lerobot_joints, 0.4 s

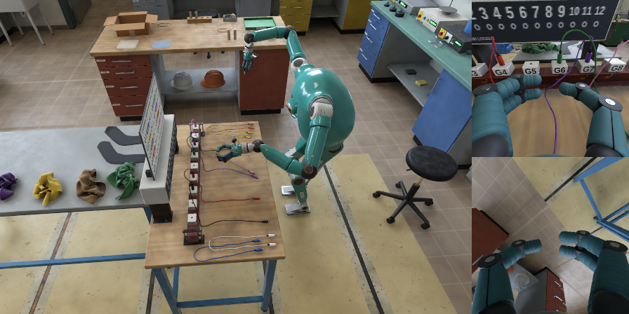R joints 88 115 -60 111 110 -89 -34, 388 -459 218, 1 0 -100, 57 82 1, 24, tips 0 -21 129, 12 20 130, -12 20 130. L joints 33 56 -13 114 0 -43 143, 640 323 141, 98 -3 -20, -4 -100 -7, 24, tips 0 21 130, 12 -20 131, -12 -20 131. Torso joints 416. Base. Camera 601 1529 1300, -4 -71 -70, -100 7 -1
{"right_j1.pos": 88.3, "right_j2.pos": 115.2, "right_j3.pos": -60.2, "right_j4.pos": 111.1, "right_j5.pos": 110.1, "right_j6.pos": -89.1, "right_j7.pos": -33.9, "right_grip.pos": 19, "right_thumb_x.pos": 0.0, "right_thumb_y.pos": -21.0, "right_thumb_z.pos": 129.1, "right_index_x.pos": 11.5, "right_index_y.pos": 19.9, "right_index_z.pos": 130.4, "right_middle_x.pos": -11.5, "right_middle_y.pos": 19.9, "right_middle_z.pos": 130.4, "left_j1.pos": 33.2, "left_j2.pos": 55.8, "left_j3.pos": -13.3, "left_j4.pos": 114.3, "left_j5.pos": -0.3, "left_j6.pos": -42.7, "left_j7.pos": 143.1, "left_grip.pos": 19, "left_thumb_x.pos": 0.0, "left_thumb_y.pos": 21.0, "left_thumb_z.pos": 129.6, "left_index_x.pos": 11.5, "left_index_y.pos": -20.2, "left_index_z.pos": 130.6, "left_middle_x.pos": -11.5, "left_middle_y.pos": -20.4, "left_middle_z.pos": 130.5, "t1.pos": 415.9, "forward.pos": 0.0, "left.pos": 0.0, "turn_left.pos": 0.0}

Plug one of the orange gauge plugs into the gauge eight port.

{"right_j1.pos": 85.5, "right_j2.pos": 114.7, "right_j3.pos": -60.1, "right_j4.pos": 115.3, "right_j5.pos": 108.6, "right_j6.pos": -85.3, "right_j7.pos": -2.0, "right_grip.pos": 19, "right_thumb_x.pos": 0.0, "right_thumb_y.pos": -20.9, "right_thumb_z.pos": 129.1, "right_index_x.pos": 11.5, "right_index_y.pos": 19.9, "right_index_z.pos": 130.4, "right_middle_x.pos": -11.5, "right_middle_y.pos": 19.9, "right_middle_z.pos": 130.4, "left_j1.pos": 28.9, "left_j2.pos": 83.8, "left_j3.pos": -6.6, "left_j4.pos": 124.2, "left_j5.pos": 46.1, "left_j6.pos": -57.9, "left_j7.pos": 139.0, "left_grip.pos": 19, "left_thumb_x.pos": 0.0, "left_thumb_y.pos": 20.9, "left_thumb_z.pos": 129.6, "left_index_x.pos": 11.5, "left_index_y.pos": -20.5, "left_index_z.pos": 131.1, "left_middle_x.pos": -11.5, "left_middle_y.pos": -19.8, "left_middle_z.pos": 130.5, "t1.pos": 415.7, "forward.pos": 0.0, "left.pos": 0.0, "turn_left.pos": 0.0}
